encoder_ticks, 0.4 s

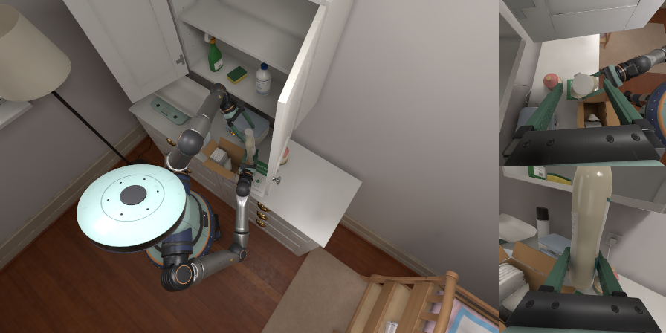R joints 48 -10 -65 89 -150 33 6, 408 309 1126, 32 94 -15, 95 -30 11, 45. L joints 156 -17 116 109 65 93 -107, 391 326 1278, 46 -43 -78, -60 -80 8, 80. Torso joints 417. Camera 318 -284 2202, 6 43 -90, 99 -15 -1
2596,1934,1308,3058,338,2428,2119,45,3827,1860,3370,3286,2790,3103,826,80,417

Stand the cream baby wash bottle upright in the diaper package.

2595,1934,1308,3059,338,2427,2119,35,3817,1853,3381,3298,2805,3090,821,80,417
